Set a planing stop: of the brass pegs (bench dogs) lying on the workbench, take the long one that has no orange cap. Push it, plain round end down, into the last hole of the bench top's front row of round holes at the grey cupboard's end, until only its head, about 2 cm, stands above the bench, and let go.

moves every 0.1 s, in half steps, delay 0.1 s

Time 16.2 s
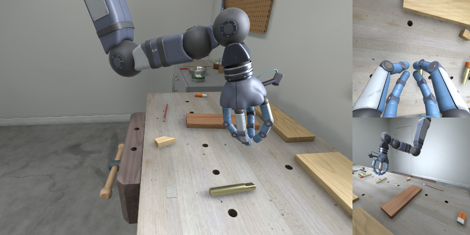C528 R546565345525596489450504414024t500480647i519500646m500519646r481500647e472524376

R484538447511500528500t500489500i512500500m500512500r488500500
R483540453511502524500
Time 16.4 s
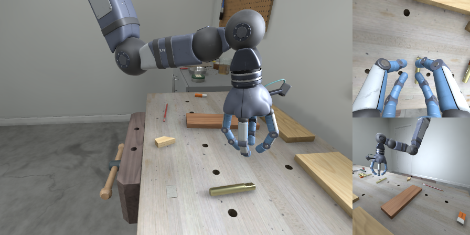C528 R543569339515599493449502414038t500473647i526500646m500526646r474500647e477521372

R485538460509502520500
R487530472506500514500
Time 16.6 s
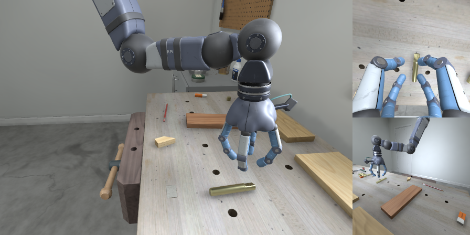C528 R541574334506600497449501414048t500468647i532500646m500532646r468500647e481519368

R493518482504500508500
R496510494
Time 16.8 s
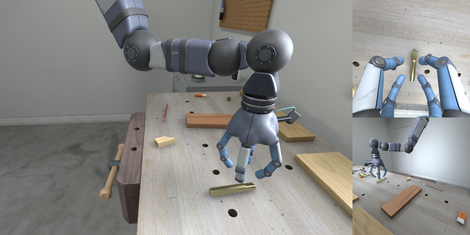C528 R540576331501600499449500414050t500467647i533500646m500533646r467500647e482518366

hold
R500500500
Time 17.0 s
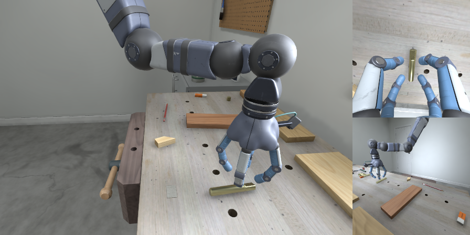C528 R540577331500600500448500414050t500467647i533500647m500533646r467500647e483518366

hold
R500500500
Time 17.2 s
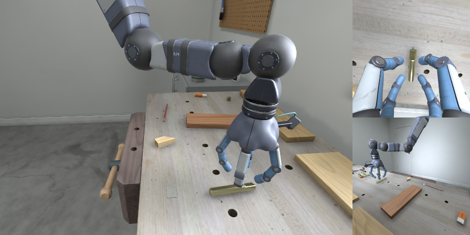C528 R540577331501600500449500414050t500467647i533500647m500533646r467500647e482518366

R502508502500502500500
R504516502500506502500
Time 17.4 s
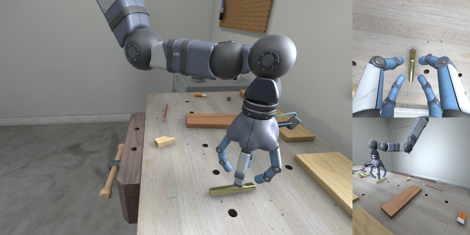C528 R540578331500600500448500415050t500467647i533500647m500533646r467500647e483518366

R506526502500508500500
R506534500500508500500
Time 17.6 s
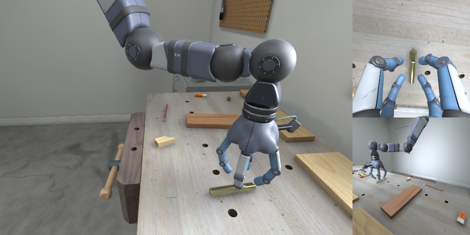C528 R540580331500600500446500416050t500467647i533500647m500533646r467500647e483517366

R502538502
R502532500
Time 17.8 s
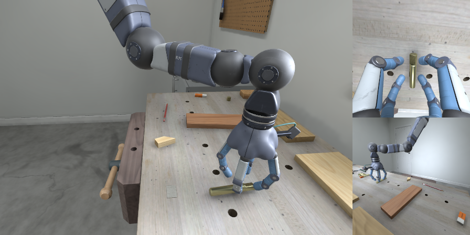C528 R541585331500600500444500417050t500467647i533500647m500533646r467500647e484517365

R498524500
R500516500e504500506
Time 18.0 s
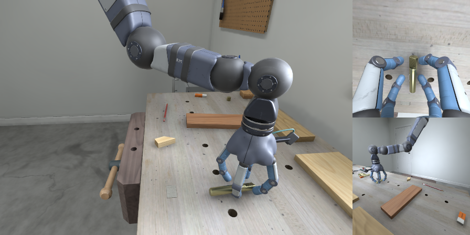C528 R541587331500600500444500417050t500467647i533500647m500533646r467500647e484517365

R500508500e506500508
hold
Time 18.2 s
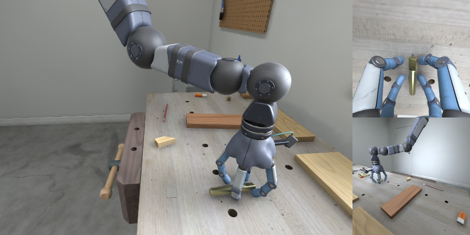C528 R541588331500600500444500417050t500467647i533500646m500533646r467501647e484517366

Rr500499500
hold
